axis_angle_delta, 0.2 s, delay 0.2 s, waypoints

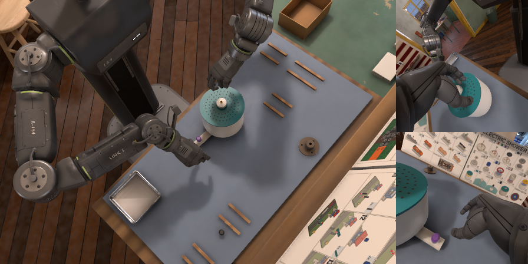R 482 -56 928, 0 35 -94, 100 0 -1, 24, tips 13 14 105, 12 65 105, 5 37 62, -8 34 54, -18 33 49. L 411 121 1033, 1 0 -100, 22 98 0, 38, tips 13 -13 104, 20 -64 105, 5 -64 105, -8 -34 54, -18 -33 49. Base. Camera 775 -229 1904, -33 20 -92, 72 69 -11

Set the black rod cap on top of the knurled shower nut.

right position: 9.0 -6.2 -1.1; rotation: -0.57 -0.31 0.76 0.9; gripper: 2.4; thumb: 0.0 -0.1 0.0; index: 0.0 0.0 0.0; middle: 0.0 0.0 0.0; ring: 0.0 0.0 0.2; little: 0.0 0.0 0.0
left position: -2.8 3.9 0.6; rotation: 0.43 0.86 -0.26 0.4; gripper: 4.0; thumb: 0.0 0.0 0.0; index: 0.0 0.0 0.0; middle: -0.1 0.0 0.0; ring: 0.0 0.0 0.1; little: 0.0 0.0 0.1
base: 0.0 0.0 0.0
